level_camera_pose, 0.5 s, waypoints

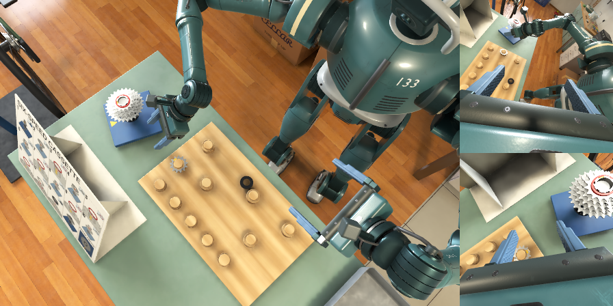R -198 931 377, -62 76 -19, -31 -1 95, 70. L 174 635 147, -49 53 70, 66 -30 69, 110. Base. Camera 1084, 2 95 32, 100 -2 0
R451733344438576481469499595070 L543659287451553570566470569110 B500500500

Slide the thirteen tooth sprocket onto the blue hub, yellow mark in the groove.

R464748331438578496492499600070
